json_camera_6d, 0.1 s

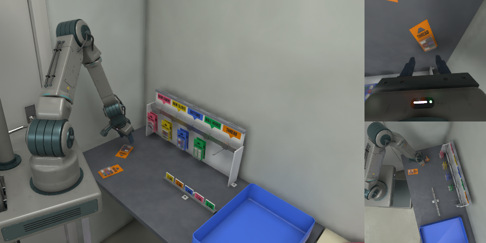R -271 80 1470, 11 59 80, -80 -42 43, 55. Base. Camera 906, 8 -86 -50
{"arm": {"position": [-0.271, 0.080, 1.470], "rotation": [-0.587, 0.688, -0.427, -0.801, -0.421, 0.425], "gripper": 0.055}, "base": [0.000, 0.000, 0.000]}

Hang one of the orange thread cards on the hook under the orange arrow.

{"arm": {"position": [-0.283, 0.097, 1.484], "rotation": [-0.357, 0.726, -0.587, -0.934, -0.255, 0.252], "gripper": 0.055}, "base": [0.000, 0.000, 0.000]}
